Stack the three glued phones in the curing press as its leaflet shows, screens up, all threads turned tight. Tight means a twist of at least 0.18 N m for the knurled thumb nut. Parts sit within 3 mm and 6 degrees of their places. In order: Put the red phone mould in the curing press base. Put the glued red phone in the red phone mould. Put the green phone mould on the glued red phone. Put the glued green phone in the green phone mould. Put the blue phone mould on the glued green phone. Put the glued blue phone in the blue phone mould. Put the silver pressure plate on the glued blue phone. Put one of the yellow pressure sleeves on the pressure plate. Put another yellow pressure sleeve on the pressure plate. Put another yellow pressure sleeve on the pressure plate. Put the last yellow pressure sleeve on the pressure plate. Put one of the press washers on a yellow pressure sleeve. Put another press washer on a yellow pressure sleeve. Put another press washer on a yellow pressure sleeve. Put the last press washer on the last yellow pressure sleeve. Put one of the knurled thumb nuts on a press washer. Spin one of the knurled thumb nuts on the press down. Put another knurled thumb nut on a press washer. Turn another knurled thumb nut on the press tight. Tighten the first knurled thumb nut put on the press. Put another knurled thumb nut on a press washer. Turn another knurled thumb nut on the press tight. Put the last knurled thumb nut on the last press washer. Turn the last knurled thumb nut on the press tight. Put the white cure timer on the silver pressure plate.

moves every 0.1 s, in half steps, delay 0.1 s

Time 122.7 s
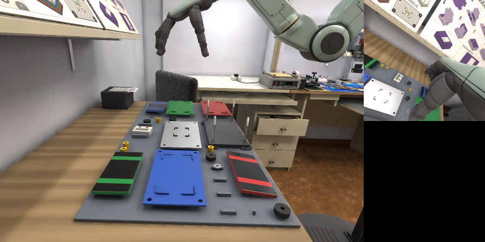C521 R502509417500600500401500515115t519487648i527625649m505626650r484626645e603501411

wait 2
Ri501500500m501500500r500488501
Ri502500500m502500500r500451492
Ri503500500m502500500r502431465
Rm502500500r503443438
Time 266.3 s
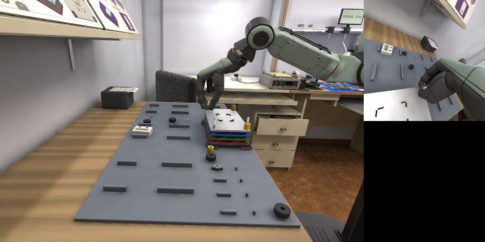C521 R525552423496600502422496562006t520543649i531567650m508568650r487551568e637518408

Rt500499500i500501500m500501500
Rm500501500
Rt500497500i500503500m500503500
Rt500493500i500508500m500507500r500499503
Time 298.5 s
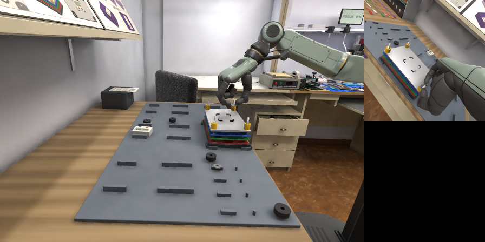C521 R546553424500600500404500472009t522537629i524576631m508553589r487549580e651519408

hold
R500482500
R496464499
R481462496500502500500
R460470493500506500500t500499500
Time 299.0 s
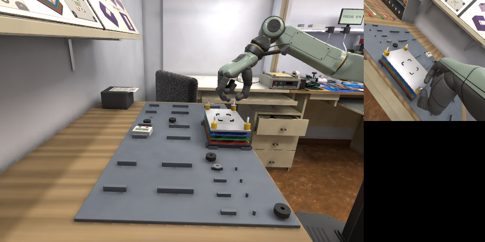C521 R546548424500600500404500472009t522537629i524576631m508553589r487549580e650519408

R433482489500508500500
R412494486500510500500
R400504483500512500500
R399510482500512500500
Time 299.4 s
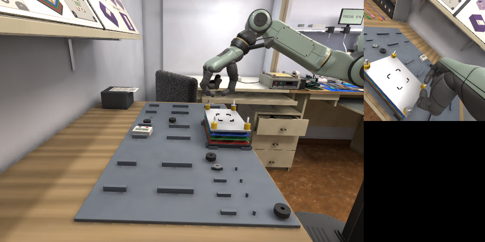C521 R530545421500600500402500479010t522536629i524576631m508553589r487549580e638518412

R399514482500512500500
R399518482500512503500
R399522482500512503500
R400524483500512503500
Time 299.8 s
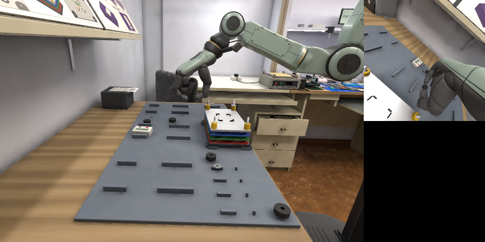C521 R507549417501600500401501488010t522536629i524576631m508553589r487549580e620514413

R400526483500512503500
R400528483500512503500
R408528485500512503500
R416528484500512503500
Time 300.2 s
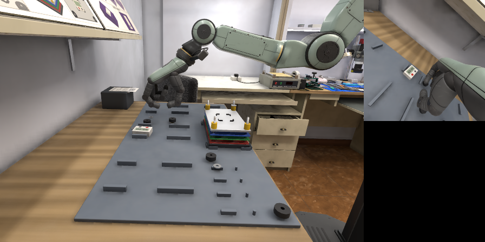C521 R485555413501600499400501497010t522536629i524576631m508553589r487549580e602506412

R426528488502510504500
R433526489503508503500
R442526492501508501500
R454524493500506503500
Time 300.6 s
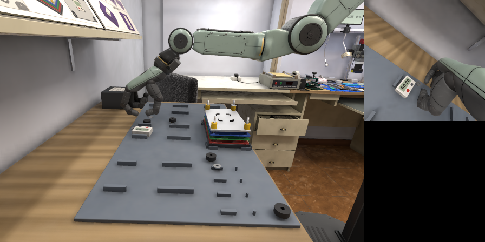C521 R469560410501600500400501504010t522536629i524576631m508553589r487549580e586496411

R469522495500504503500
R486514498
R497504500
hold
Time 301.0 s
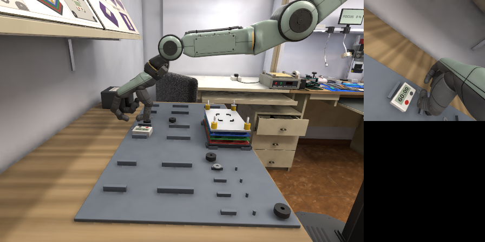C521 R464564409501600500400501506010t522536629i524576631m508553589r487549580e577488410

hold
R499512501
R499524501
R500524500
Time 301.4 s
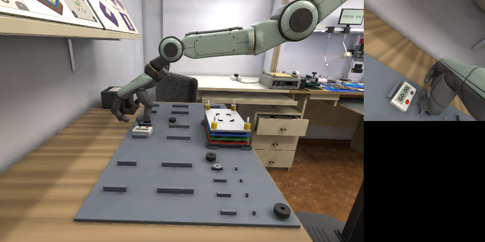C521 R463565409500600500400500507010t522536629i524576631m508553589r487549580e577488410

R500520500
R500518500
R500514500
hold
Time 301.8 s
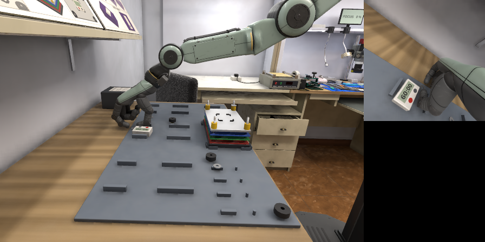C521 R463570409500600500400500507010t522536629i524576631m508553589r487549580e575485410

hold
hold
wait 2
R500502500
hold
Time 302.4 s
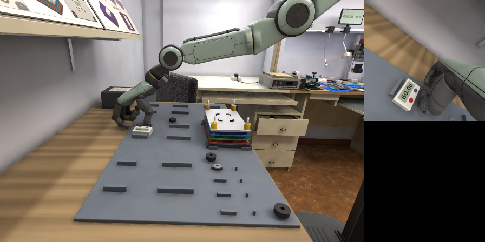C521 R463571409500600500400500507010t522536629i524576631m508553589r487549580e575485410

R500502500
Rt500504500i500496500
Rt500505500i500495500
Ri500495500
Ri500500499
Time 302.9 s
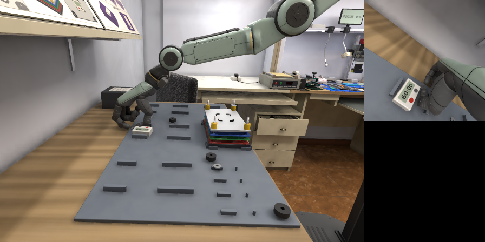C521 R463571409500600500400500507007t522538629i524575631m508553589r487549580e574484410

hold
Rt500502500
Rt500503500
Rt500503500
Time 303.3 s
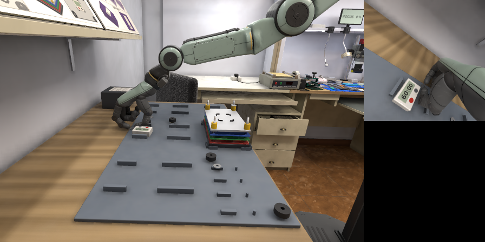C521 R463571409500600500400500507003t522541629i524574631m508553589r487549580e574484410

R500502500t500504500
hold
Rt500503500
R500504500t500499499
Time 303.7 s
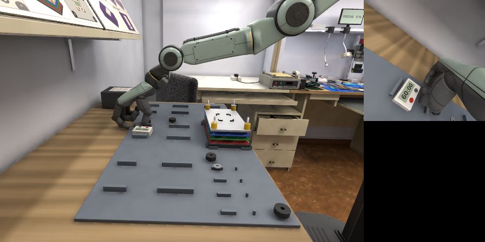C521 R463571409500600500400500507000t522545629i524575631m508553589r487549580e574484410

Rt501501498i501497498m500500498r500500498
R500502500i501496498m500500496r500500496
hold
Ri500497499m500500496r500500496
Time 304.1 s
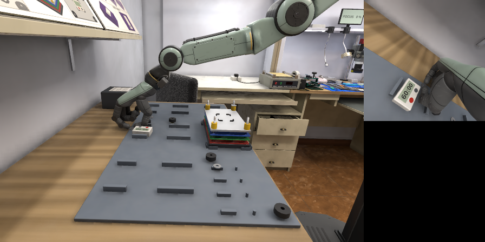C521 R463571409500600500400500507000t522544628i524574630m508553588r487549578e574484410

Rm500500496r500500497
Rm500500496r500500497
Rm500500496r500501497
R501496501t501504498i501495498m500500497r500501497
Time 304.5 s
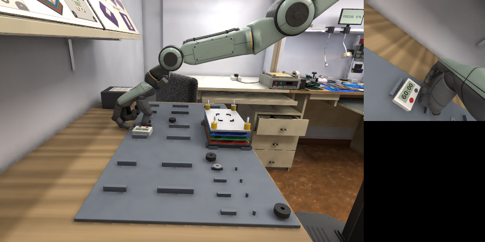C521 R463571409500600500400500507000t522544628i524574630m508553583r487549574e574484410

R503488500t500505498
R504478498i501494498m500501499r500501498
R507468496i501495498m500501498
R520464491t500503499i500497499m500501498r500501498
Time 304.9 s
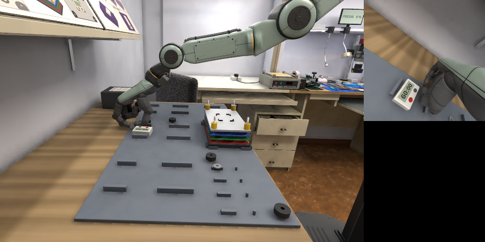C521 R464570409500600500400500507000t522544628i524574630m508553579r487550570e577487410

R532462486m500500498
R543464480500500500500t501504498i501496499
R553466476t501505497i501495498r500501499
R563468471t501506497i501494497
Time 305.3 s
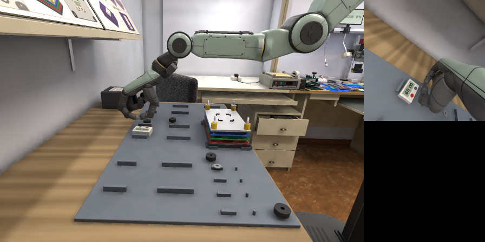C521 R470561406500600500400500507001t522544628i524574630m508554577r487551568e587496409

R572470466t500507496i501493496
R579470465
R585472462t501508496i502492496m500501499
R586474460
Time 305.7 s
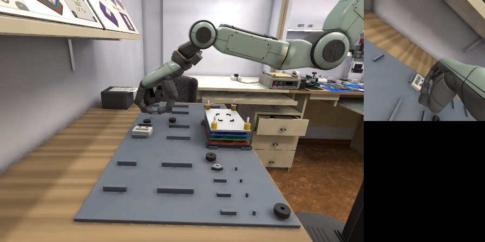C521 R484555400499600500400499507000t522544628i524574630m508554576r487552567e602506406

R586478460
R585482462
R577484465
R568488468
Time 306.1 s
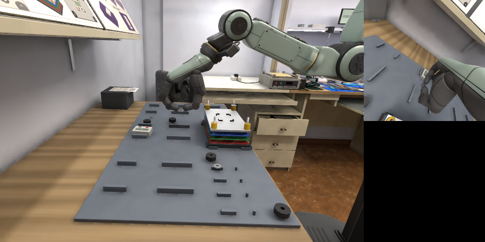C521 R505548391499600500400499507001t522544628i525574630m508555576r487552567e619513404

R560492471
R552496477
R542498482
R533502485
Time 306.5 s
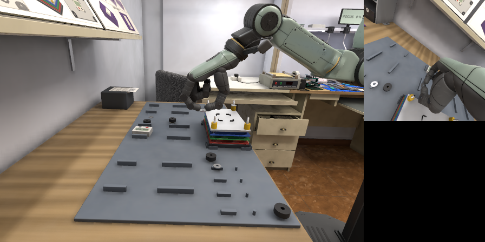C521 R519546385499600500400499507001t522544628i525574630m508555576r487552567e630516404

R522504488t501507497i501493497
R514506494t500505498i500495498
R506504497t500503499i500497499
Rm500499501
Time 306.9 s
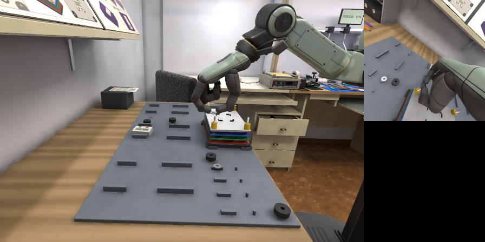C521 R524547383500600500400500507001t522544628i525574630m508555576r487552567e634517404

Rr500500501
hold
R501500501
R504504501
R507508501
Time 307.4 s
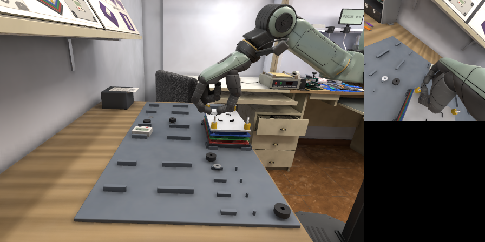C521 R525547382500600500400500507000t522544629i524574631m508554576r487552568e634517404

R506508503
R501508501
R500510500
R500510500
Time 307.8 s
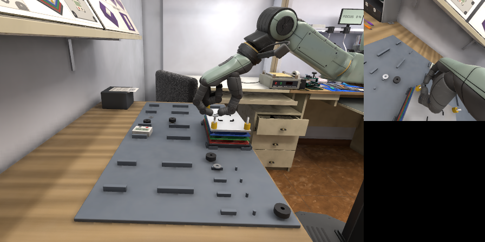C521 R526549383500600500400500507000t522544629i524574631m508554576r487552568e636517405

R500510500
R500508500
R500508500
R500508500
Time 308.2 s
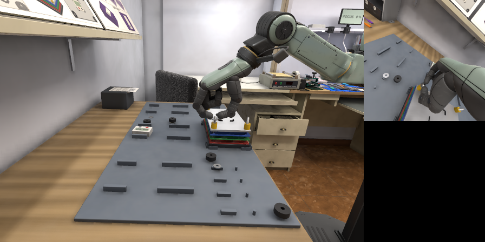C521 R526551383500600500400500507000t522544629i524573630m508554576r487552568e637518405

R500508500
R500510500
hold
hold
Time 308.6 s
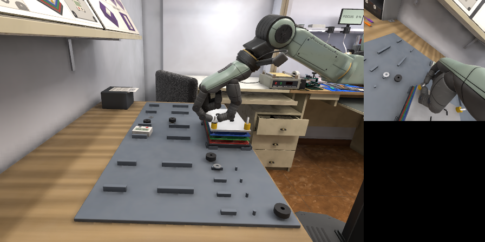C521 R526553383500600500400500507000t522544629i524573630m508554576r487552568e637518405

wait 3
Rt500501499i500499499
Rt500499500i500501500
hold
Rt500499500i500501500
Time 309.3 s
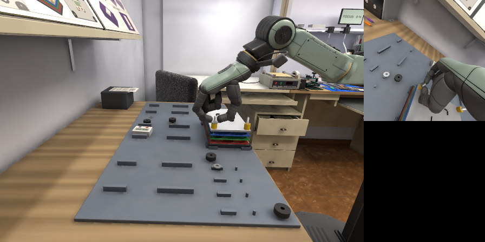C521 R526553383500600500400500507000t522544628i524573630m508554576r487552568e637518405

Rt500494500i499504500m500499505r500498504
Rt500493500i499503500m500498508r500499506
Ri500501500m500499509r500499506
Rm500500507r500499506
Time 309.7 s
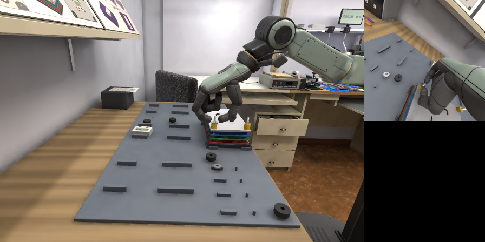C521 R526553383500600500400500507007t522539628i523577630m508552581r487550572e637518405

Ri500499500m500501505r500498505
hold
Rr500499502
Rr500500501
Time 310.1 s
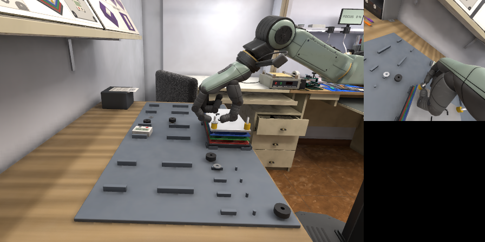C521 R526553383500600500400500507009t522536628i523576630m508553589r487548579e637518405

hold
R495490506
R486478515
R471478531
R456486547
